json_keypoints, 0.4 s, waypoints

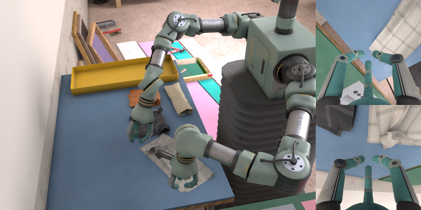R 615 104 70, 33 21 -92, -9 98 19, 22, tips 0 -19 146, 16 10 147, -17 10 147. L 482 347 68, 7 -14 -99, -2 -99 14, 23, tips 0 20 146, 17 -9 147, -17 -10 147. Base. Camera 609 1028 961, -8 -78 -62, -99 14 -5
{"right": {"points": [574.6, 78.2, 180.1, 616.6, 83.0, 65.8, 612.6, 124.4, 73.9], "thumb": [0.0, -18.9, 146.3], "index": [16.5, 9.9, 146.6], "middle": [-16.9, 9.7, 146.8]}, "left": {"points": [473.0, 363.8, 187.0, 481.6, 326.3, 71.4, 482.3, 368.5, 65.6], "thumb": [0.0, 19.5, 146.4], "index": [16.6, -9.4, 146.9], "middle": [-16.6, -10.0, 146.7]}, "base": [0.0, 0.0, 0.000]}

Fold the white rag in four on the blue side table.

{"right": {"points": [572.3, 79.5, 179.1, 620.0, 69.5, 63.2, 602.7, 142.2, 74.4], "thumb": [0.0, -35.8, 146.3], "index": [30.9, 18.1, 146.6], "middle": [-31.3, 18.0, 146.8]}, "left": {"points": [473.0, 363.8, 186.8, 481.5, 326.3, 71.2, 482.1, 368.5, 65.4], "thumb": [0.0, 20.1, 146.6], "index": [16.5, -9.3, 146.9], "middle": [-16.3, -9.9, 146.6]}}
